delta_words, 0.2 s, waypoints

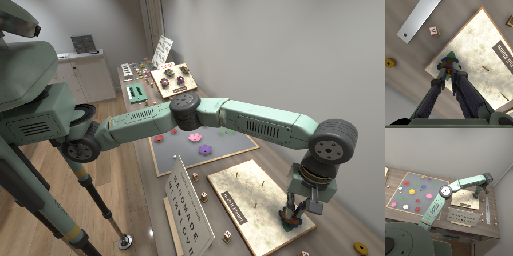R 261 475 262, 0 100 0, -92 0 40, 11. Base. Camera 1406, -2 58 81, 100 4 0

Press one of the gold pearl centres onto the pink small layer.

R down 5 close 11 B500500500
